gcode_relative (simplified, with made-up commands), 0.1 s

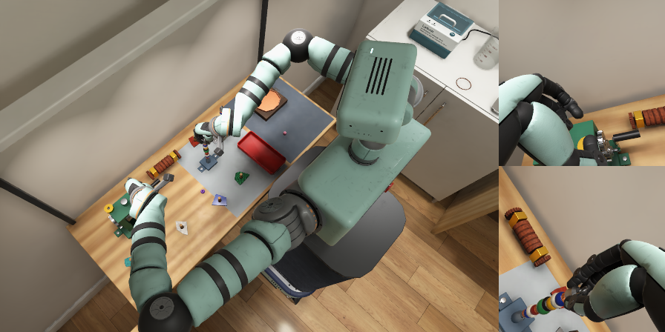R 425 140 995, 0 0 -100, 96 28 0, 5, tips 12 33 104, 20 51 105, 5 51 104. L 409 380 1053, 13 -35 -93, -93 -36 0, 14, tips 14 -21 90, 14 -58 92, 6 -36 62. Base. Camera -21 432 1970, 26 -31 -91, -71 -70 3

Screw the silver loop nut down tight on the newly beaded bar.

T1 G91 G1 X0.0 Y0.0 Z0.0 A-0.1 B-0.2 C-10.3 S0.0
T2 G91 G1 X0.0 Y0.0 Z0.0 A0.0 B0.0 C0.0 S13.9
